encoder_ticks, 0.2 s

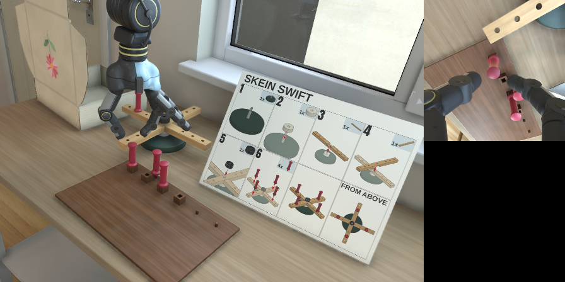R joints -12 31 1 121 0 28 23, 592 118 126, -1 0 -100, 98 -17 -1, 35, tips 0 -30 175, 30 125 157, 0 28 178, -30 124 157. Torso joints 505. Camera 295 -597 560, 52 69 -50, 83 -54 11
1911,2401,2054,3428,2042,2368,2309,35,0,-30,175,30,125,157,0,28,178,-30,124,157,505

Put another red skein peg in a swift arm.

1910,2405,2053,3430,2041,2361,2310,35,0,-30,175,30,125,157,0,28,178,-30,124,158,505
